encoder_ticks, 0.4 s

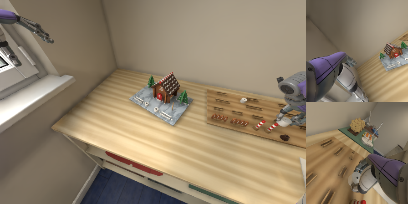R joints 96 103 -100 80 65 -78 121, 175 -730 74, 0 -1 -100, -71 -71 1, 32, tips 15 23 124, 24 70 126, 6 70 125, -10 41 57. L joints 107 32 -38 70 82 -80 -21, 650 151 373, 17 -20 -97, -63 74 -26, 96, tips 15 12 123, 21 -106 124, 4 -106 125, -13 -107 122. Torso joints 426. Base. Camera 162 -34 509, 64 -30 -71, -43 -91 0
3144,3222,909,2953,2785,1160,3427,32,15,23,124,24,70,126,6,70,125,-10,41,57,3264,2417,1610,2842,2981,1133,1814,96,15,12,123,21,-106,124,4,-106,125,-13,-107,122,426,0,0,2048

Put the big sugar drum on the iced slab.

3146,3189,967,3114,2725,1085,3473,17,16,34,121,23,63,124,6,64,123,-10,43,56,3264,2417,1610,2842,2981,1134,1814,96,15,12,123,21,-106,124,4,-106,125,-13,-107,122,426,0,0,2048
